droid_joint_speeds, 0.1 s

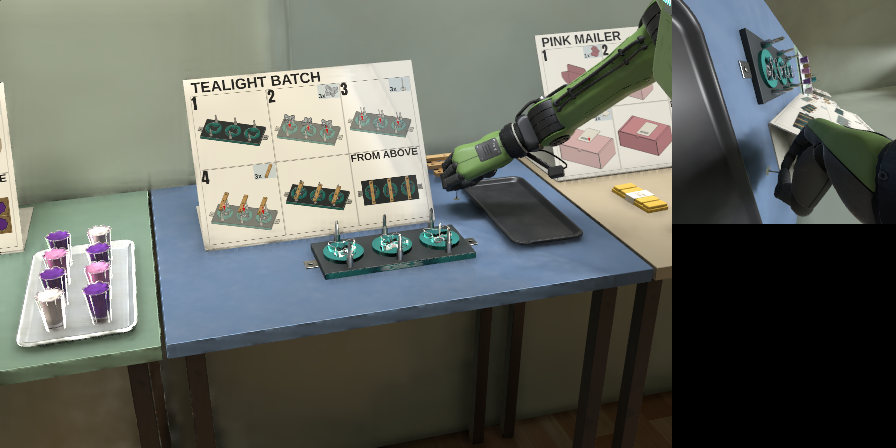R joints -29 53 61 21 3, 316 -616 38, 40 -55 -73, 84 54 6, 0, tips 18 39 107, 19 51 108, 6 43 73, -10 40 65. Torso joints 832. Base. Camera 340 800 648, 13 -89 -44, -99 -13 -3

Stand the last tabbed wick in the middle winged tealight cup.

[-0.14, 0.14, 0.16, 0.00, -0.02, 1.00, 0.000, 0.000, 0.000, 0.000, 0.000, 0.000, 0.000, 0.000, 0.000, 0.000, 0.000, 0.000, -0.001, 0.000, 0.000, 0.00]
